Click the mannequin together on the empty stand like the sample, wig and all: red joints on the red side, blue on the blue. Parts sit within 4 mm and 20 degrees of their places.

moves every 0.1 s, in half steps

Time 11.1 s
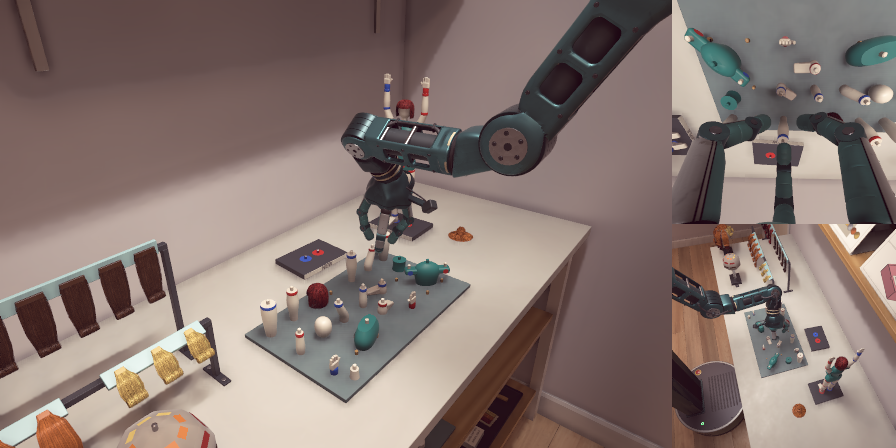C525 R522613466491599512407496464035t500474652i522513652m478513652e564546414

hold
R502502500500500498500
hold
hold
hold
R500508500e502510498
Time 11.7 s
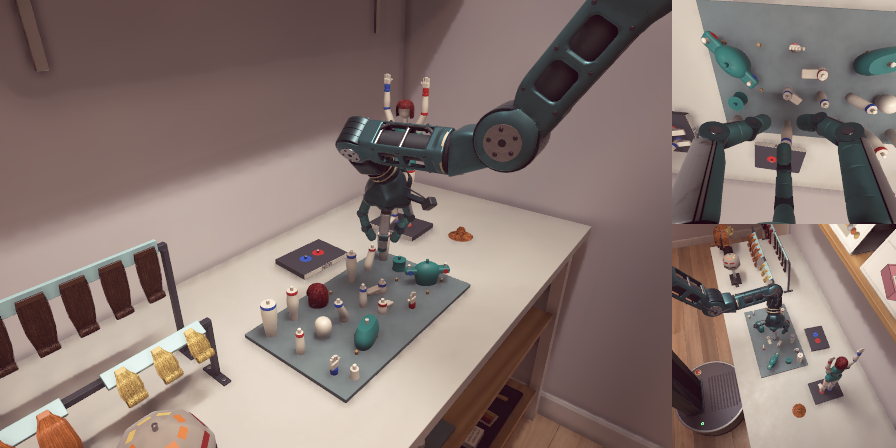C525 R523613466495599513407500462035t500474652i522513652m478513652e562545415

R500524500e502526498
R500542500e502540500
R500552500e500544500
R500556500e500544500
R500548500e500544500
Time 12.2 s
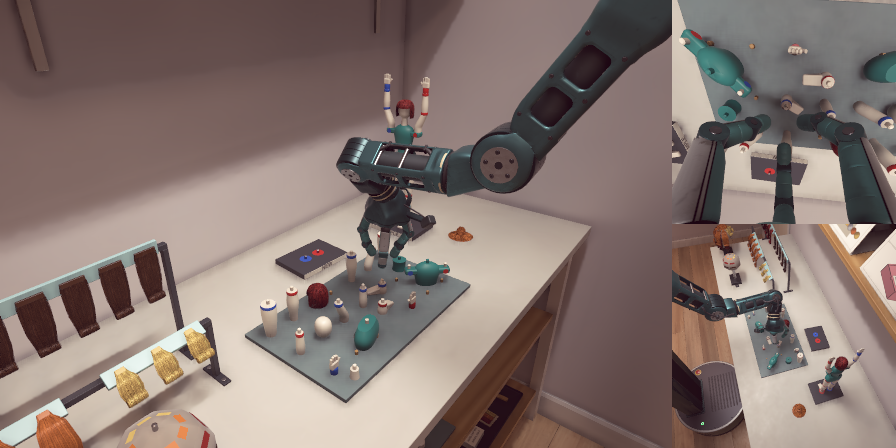C525 R523624466495599512407500462035t500474652i522513652m478513652e562554415

R498542502e500544500
R500540500e502546500
R500534500e502546498
R500518500e504532498
hold
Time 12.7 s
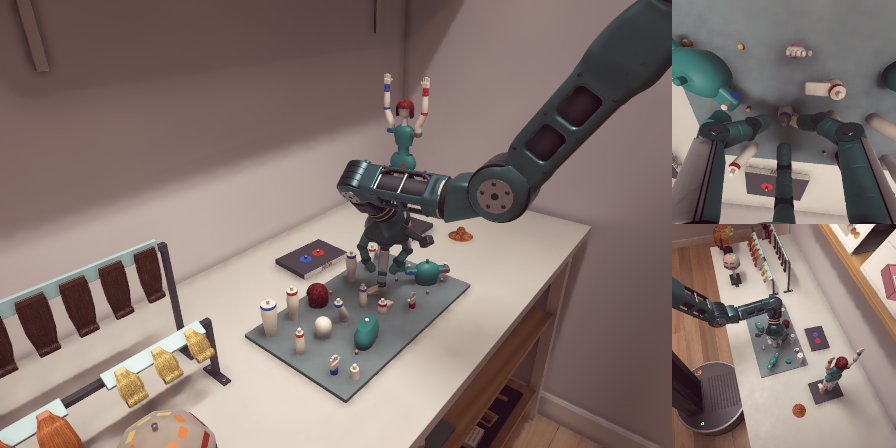C525 R523633466495599513407500462035t500474652i522513652m478513652e563566415

hold
hold
hold
R502510500500502500500
R502520498500504500500
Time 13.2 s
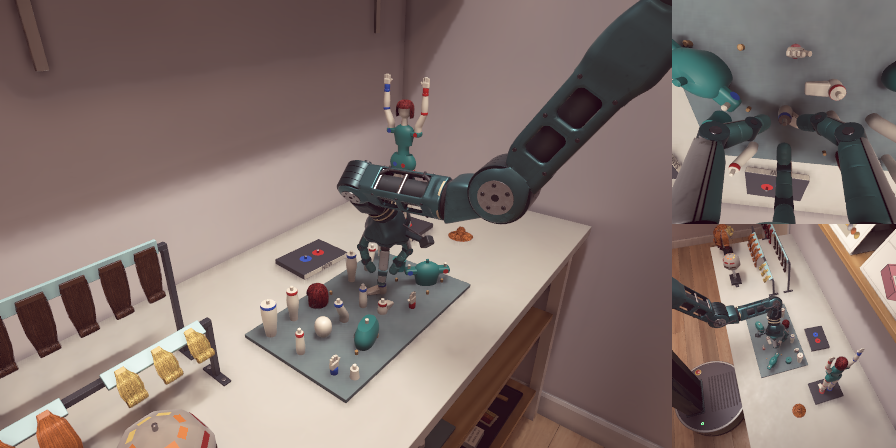C525 R523634466495599513407500463035t500474652i522513652m478513652e563566415

R502530498500504500500
R500532500
R500526500
R500518500
R500510500
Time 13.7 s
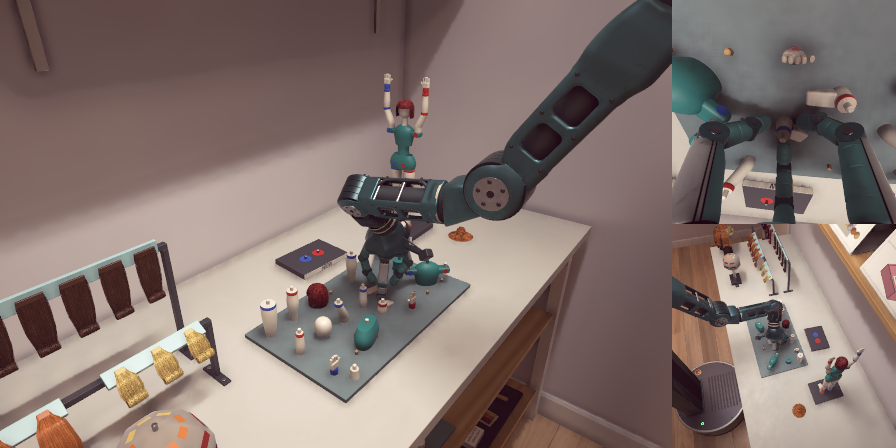C525 R523640466495599513407500464035t500474652i522513652m478513652e561565416

hold
hold
hold
Rt500505500i495497500m505497500
Rt500511500i490494500m510495500
Rt500511500i490494500m510494500
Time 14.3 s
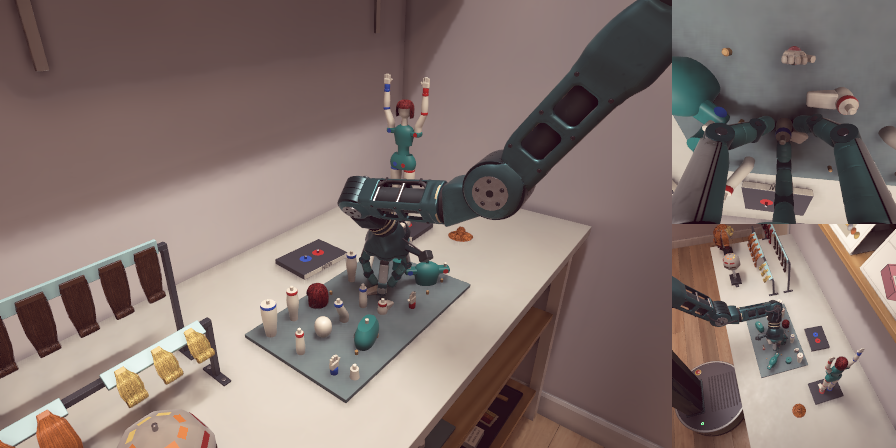C525 R523641466495599513407500464022t500481652i517510653m483510653e561564416

Rt500502500i497498499m503498499
Rt500507496i489494493m511493493
Rt500515491i479488486m521488486
Rt500520488i474485481m526485481
Rt500514493i482489489m518490489
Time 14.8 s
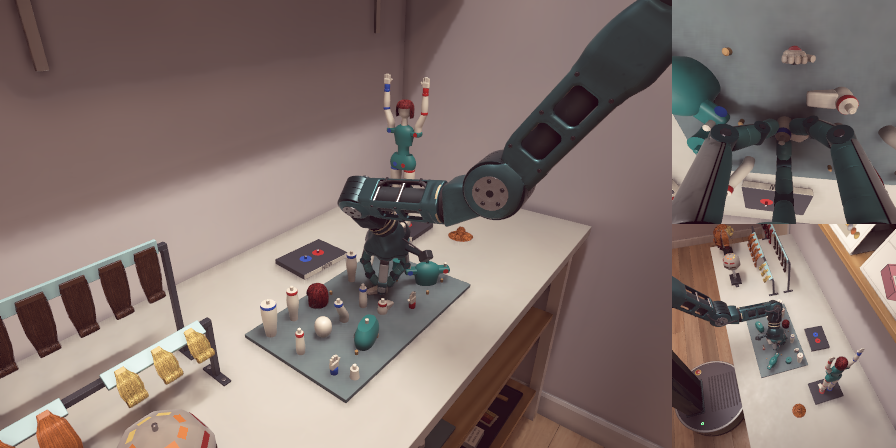C525 R523641466495599513407500464015t500485650i514508651m487508651e561564416

R500494500t500512494i483490490m517490490
R500478500i481489489m518489489
R500462504502504502500t500513494i480489488
R502454510504512502500i480488487m519489488
R504454524508526506500t500513493
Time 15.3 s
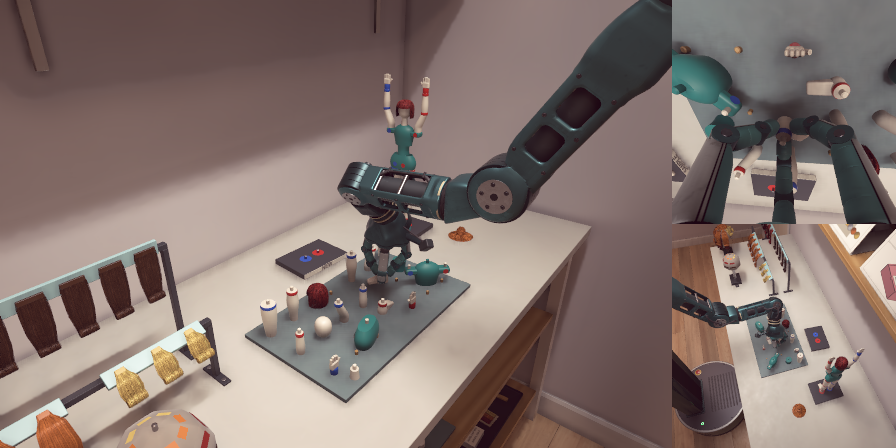C525 R523633467495599515405499470014t500485651i514508651m487508651e563565415

R504462542512544512500t500514492i478487485m521488486
R500470554514558518500t500516491i475485483m523487484
R494474558514562520500t500517490i474485482m524486483
R486476554514562522500
R478474548514564524500t500516491
